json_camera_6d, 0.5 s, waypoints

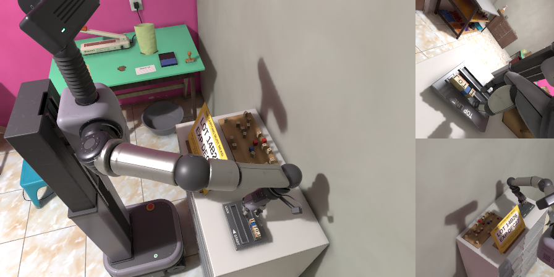R 146 247 883, 3 64 77, -97 19 -12, 13, tips 13 22 104, 13 58 106, 5 37 60, -8 34 55. Base. Camera 899, -2 -65 -76
{"arm": {"position": [0.146, 0.247, 0.883], "rotation": [0.224, 0.743, -0.631, -0.974, 0.192, -0.120], "gripper": 0.013, "thumb": [0.013, 0.022, 0.104], "index": [0.013, 0.058, 0.106], "middle": [0.005, 0.037, 0.060], "ring": [-0.008, 0.034, 0.055]}, "base": [0.000, 0.000, 0.000]}

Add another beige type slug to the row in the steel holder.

{"arm": {"position": [0.124, 0.092, 0.991], "rotation": [0.128, 0.755, -0.644, -0.982, 0.189, 0.026], "gripper": 0.013, "thumb": [0.013, 0.022, 0.104], "index": [0.013, 0.057, 0.106], "middle": [0.005, 0.037, 0.062], "ring": [-0.008, 0.033, 0.055]}, "base": [0.000, 0.000, 0.000]}
